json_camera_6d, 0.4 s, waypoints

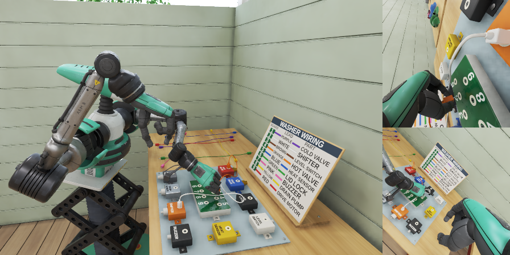R -85 35 573, -1 95 32, 92 -12 38, 16, tips 15 25 124, 15 68 126, 7 43 74, -10 40 66, -21 39 60. L 102 255 889, 61 61 50, -45 -25 86, 2, tips 15 -34 124, 16 -59 125, 7 -44 64, -10 -42 57, -22 -41 52. Base. Camera 594, 0 -95 -32
{"right": {"position": [-0.085, 0.035, 0.573], "rotation": [-0.393, -0.294, 0.871, 0.919, -0.116, 0.376], "gripper": 0.016, "thumb": [0.015, 0.025, 0.124], "index": [0.015, 0.068, 0.126], "middle": [0.007, 0.043, 0.074], "ring": [-0.010, 0.040, 0.066], "little": [-0.021, 0.039, 0.060]}, "left": {"position": [0.102, 0.255, 0.889], "rotation": [-0.647, 0.753, -0.122, -0.451, -0.249, 0.857], "gripper": 0.002, "thumb": [0.015, -0.034, 0.124], "index": [0.016, -0.059, 0.125], "middle": [0.007, -0.044, 0.064], "ring": [-0.010, -0.042, 0.057], "little": [-0.022, -0.041, 0.052]}, "base": [0.000, 0.000, 0.000]}

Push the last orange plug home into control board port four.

{"right": {"position": [-0.085, 0.035, 0.573], "rotation": [-0.393, -0.293, 0.871, 0.919, -0.116, 0.376], "gripper": 0.016, "thumb": [0.015, 0.025, 0.124], "index": [0.015, 0.068, 0.126], "middle": [0.006, 0.043, 0.073], "ring": [-0.010, 0.040, 0.066], "little": [-0.021, 0.039, 0.059]}, "left": {"position": [0.107, 0.261, 0.891], "rotation": [-0.644, 0.755, -0.123, -0.453, -0.247, 0.857], "gripper": 0.000, "thumb": [0.016, -0.042, 0.122], "index": [0.017, -0.051, 0.123], "middle": [0.007, -0.044, 0.064], "ring": [-0.010, -0.043, 0.056], "little": [-0.022, -0.041, 0.052]}, "base": [0.000, 0.000, 0.000]}
